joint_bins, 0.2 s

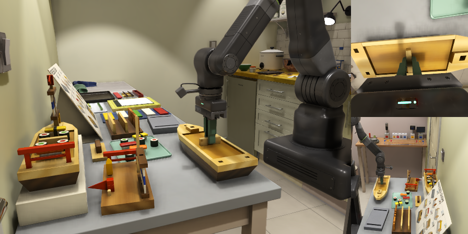R joints -88 29 110 0 40 4, 138 360 68, 0 0 -100, 100 -10 0, 13. Torso joints 480. Base. Camera -535 784 337, 88 -41 -25, -43 -90 -3

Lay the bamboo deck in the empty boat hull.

128 128 128 129 129 128 62 128 128 128 128
